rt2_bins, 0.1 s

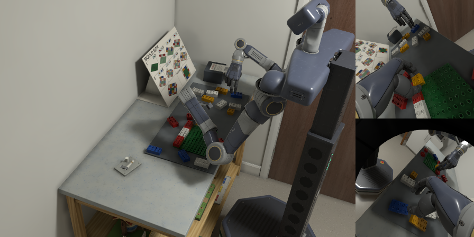R 428 -238 74, 1 0 -100, -27 96 0, 39, tips 15 20 125, 24 73 126, 6 74 125, -10 40 66, -22 39 59. L 457 105 64, 0 0 -100, -19 98 0, 26, tips 15 -26 124, 24 -67 126, 6 -67 125, -10 -43 56, -22 -42 51. Base. Camera -300 1441 1269, 43 -66 -62, -83 -56 3

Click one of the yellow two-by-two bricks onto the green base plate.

0 127 121 124 129 128 135 153 128 128 128 128 128 128 128 128 128 128 128 128 128 128 128 128 128 128 128 128 128 225 128 128 128 128 128 128 128 128 128 128 128 128 128 128 128 128 128 128
